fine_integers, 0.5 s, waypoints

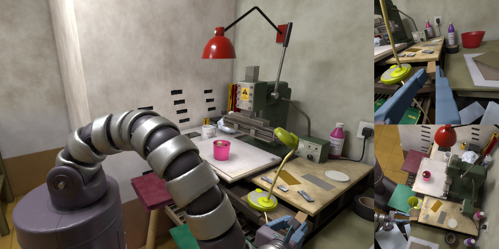R 703 -192 71, 83 51 -21, 52 -85 1, 28. Camera 219 -642 594, 23 93 -30, 97 -24 -1
70307,-19235,7119,-21243,-6057,-17259,2843

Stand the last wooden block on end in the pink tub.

63405,-16491,15336,-20780,-13790,-17091,2204
